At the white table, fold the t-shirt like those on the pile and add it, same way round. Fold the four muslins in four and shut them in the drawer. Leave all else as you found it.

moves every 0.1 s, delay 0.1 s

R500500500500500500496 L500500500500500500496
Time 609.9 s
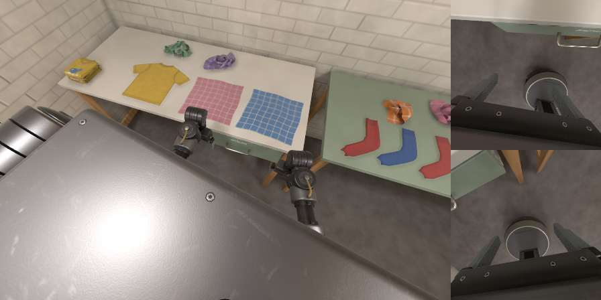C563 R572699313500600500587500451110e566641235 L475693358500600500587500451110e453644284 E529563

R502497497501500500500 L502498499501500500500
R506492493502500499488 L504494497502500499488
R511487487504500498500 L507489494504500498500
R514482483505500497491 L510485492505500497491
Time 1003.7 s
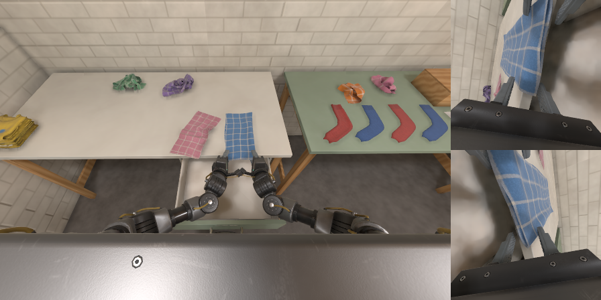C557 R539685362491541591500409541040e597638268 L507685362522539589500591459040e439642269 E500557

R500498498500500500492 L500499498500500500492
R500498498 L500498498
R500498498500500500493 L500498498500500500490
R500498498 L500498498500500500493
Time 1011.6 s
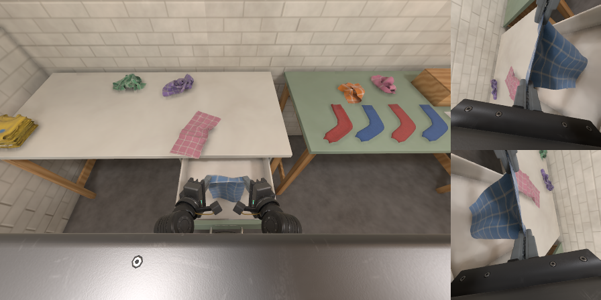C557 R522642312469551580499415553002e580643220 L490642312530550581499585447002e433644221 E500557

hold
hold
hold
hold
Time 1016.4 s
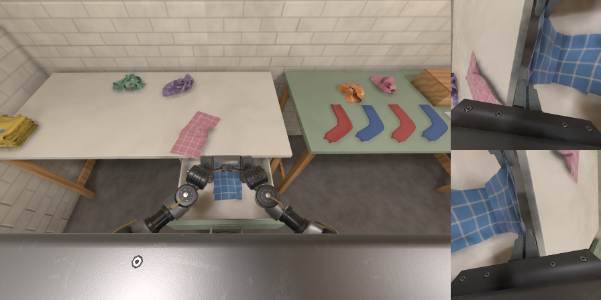C557 R522685351483573566500433574002e581644255 L490686350518573566500567425002e430644256 E500557

hold
hold
R500503498 L500503498
R500506497 L500506497499500500500
R500509494499500500500 L500509494
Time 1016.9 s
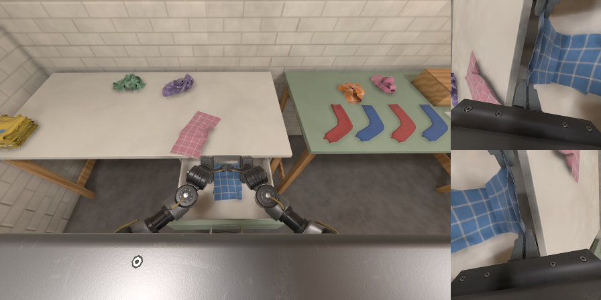C557 R522686350483573566500433574002e581644255 L490687350518573565500567425002e430644256 E500557

R500511491 L500510492499500500500
R500511488497500501500 L501510489498500501500
R501510486496500501500 L501509486496500501500
R501508484496500500500 L501508484496500500500
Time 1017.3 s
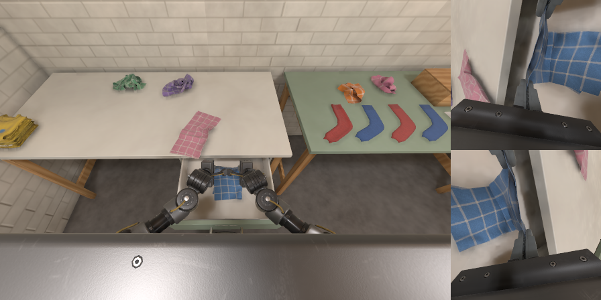C557 R523691346483576563500436577002e581645252 L490691346517576563499564423002e430644254 E500557

R501508482496500500500 L501508483496500500500
R501508482496500500500 L501508483496500500500
R501509484496500500500 L501509483496500500500
R501510484496500500500 L501510484496500500500
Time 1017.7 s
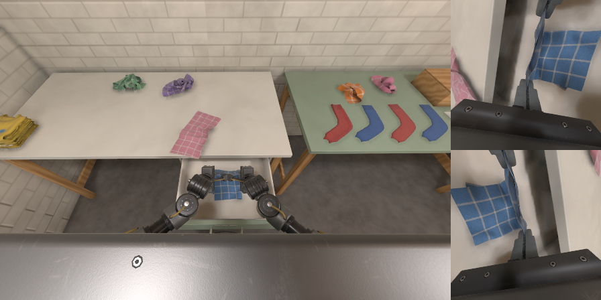C557 R523694338483579559500440580002e583645248 L491694338517579559500560420002e429645250 E500557

R501511485496500500500 L501511485496501500500
R501511485497500500500 L501512485496501500500
R501512486497500500500 L501512486496500500500
R501513486496500500500 L501512487496500500500
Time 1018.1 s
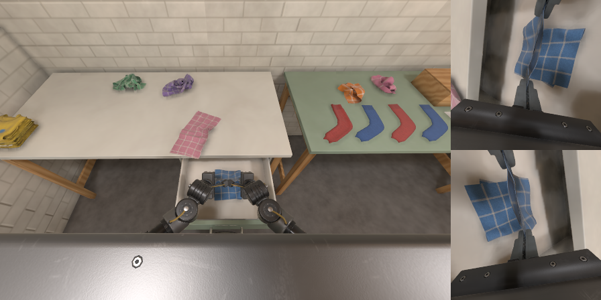C557 R523699332483582555500444583002e583645244 L491699332518582554499555417002e430645246 E500557

R501513488496501500500 L501513488496500500500
R501514488496501500500 L501515488496500500500
R501515488496500500500 L501515489497500500500
R501515490496500500500 L501515490497500500500
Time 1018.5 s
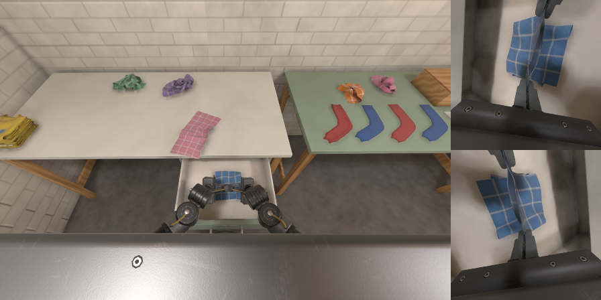C557 R524705327483585550501449586002e583645241 L491705327518585550499551414002e430646244 E500557

R501516491497500500500 L502516491496501500500
R501516492497500500500 L501516493496501500500
R501516493497500500500 L500516493497500500500
R501516495497500500500 L500516494497500500500
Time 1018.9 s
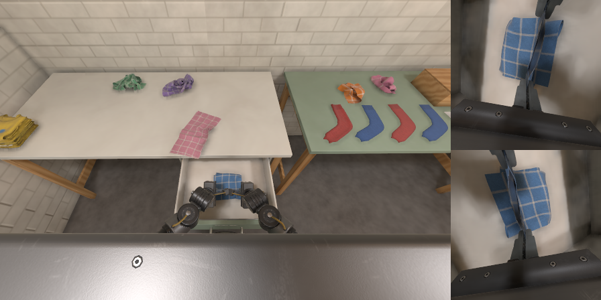C557 R524711324483587547501452588002e582645240 L492711325518587546498547412002e432646243 E500557

R501515495497500500500 L500515496497500500500
R500512497 L500512497
R500509498498500500500 L500509498499500500500
R500505499 L500505499499500500500
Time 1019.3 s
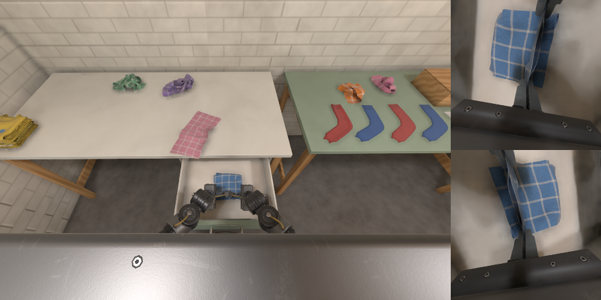C557 R524717322483588544501456590002e580646240 L492717323518588543498544410002e434646243 E500557

hold
L500500500
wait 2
R500496501 L500496501
R500492502501500500500 L500492502501500500500
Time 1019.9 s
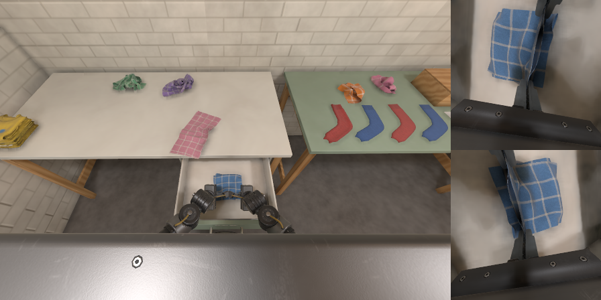C557 R524717322483588543501456590002e580646240 L492717323518589543499544410002e434646243 E500557

R500488503502500500500 L500487503502500500500
R500485503503501500500 L500484504503500500500
R500482505503501500500 L500483505503500500500
R500482507503500500500 L501482507503500500500
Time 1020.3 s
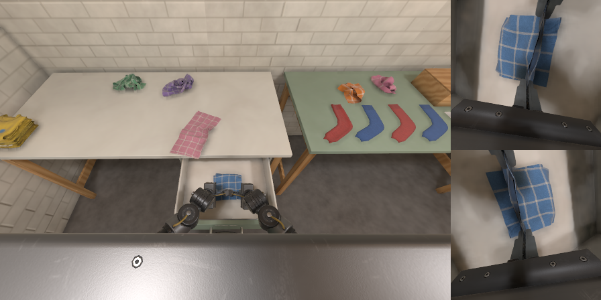C557 R524711324483587547502453588002e582645240 L492711324518587546498547412002e432646243 E500557

R500482509503500500500 L500482509503500500500
R500482510503500500500 L500482510504500500500
R500483511503500500500 L500483512504500500500
R500483513504500500500 L501483513504500500500
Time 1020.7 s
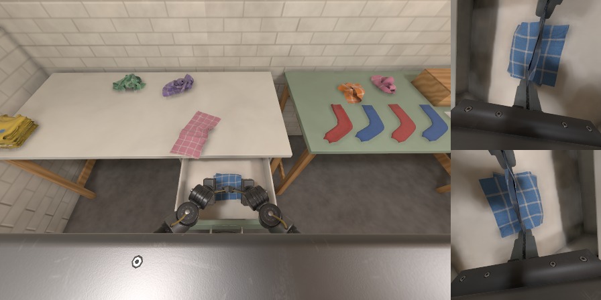C557 R524703328483585551502449586002e583645242 L492703329518584550498551414002e430645245 E500557

R500484514504500500500 L500484514503500500500
R500485515504500500500 L500485514503500500500
R500485516504500500500 L500485516504500500500
R500485516504500499500 L500486516504500500500
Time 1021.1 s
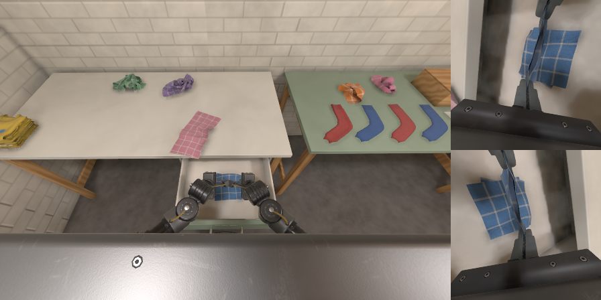C557 R524697334483582555502444583002e584645246 L492697335518582554498556417002e430645249 E500557

R500486516503500499500 L500485516504500500500
R501485516504500500500 L500485516504500500500
R500486517504500500500 L500486517504500500500
R500489518504500500500 L500489518504500500500e504499508
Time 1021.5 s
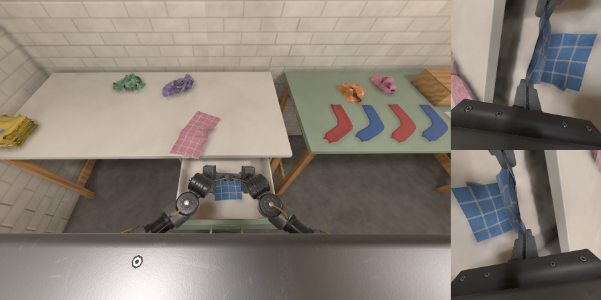C557 R524691341484579560501440580002e584644250 L492691341518579559498560420002e429645253 E500557

R500493519504500500500 L500492519504500500500
R501497519504500500500 L500497519504500500500
R500500520505500500500 L500500520505500500500
R500504519505500500500 L500504519505500500500
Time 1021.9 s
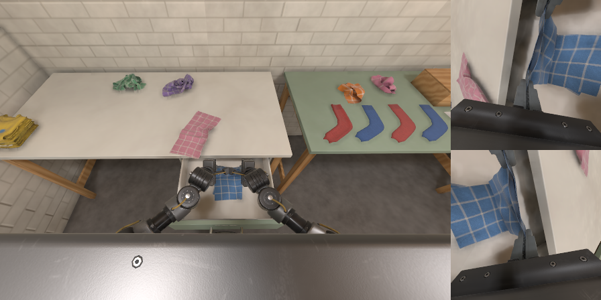C557 R524689349484575564501435576002e583644255 L492689350518575563498565424002e431644257 E500557

R500508514 L500509514
R500511509 L500512509
R500512504 L500512505
R500511502 L500510502
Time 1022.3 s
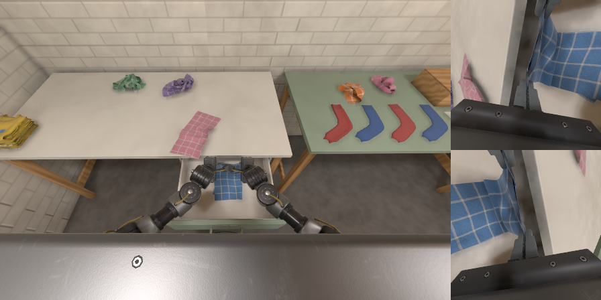C557 R524693353484573566501433574002e581644257 L492693354518573565498567425002e433644259 E500557

R500507500 L500506500
hold
hold
L500500500
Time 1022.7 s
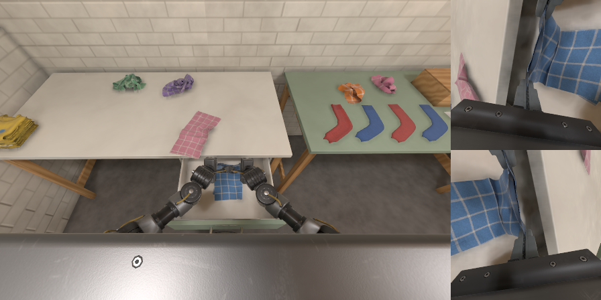C557 R524695354484573566501433574002e581644257 L492695354518574565498567425002e433644260 E500557

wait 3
R500497498 L500497497
R500495495 L500495494
R500493490499500500500e501502492 L500494490499500500500
R500493487498500500500 L500493488498500500500
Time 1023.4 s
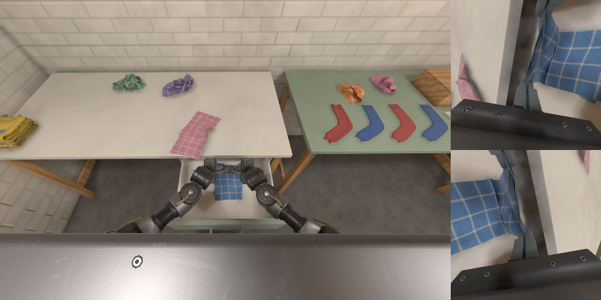C557 R524694352484573566501433575002e581644256 L492694353518574565498567425002e432644258 E500557

R500495485497500500500 L500495485497500500500
R500499485497500500500 L499499484497499500500
R500503483497500500500 L499503483498499500500
R500505483497500500500 L500505483498500500500
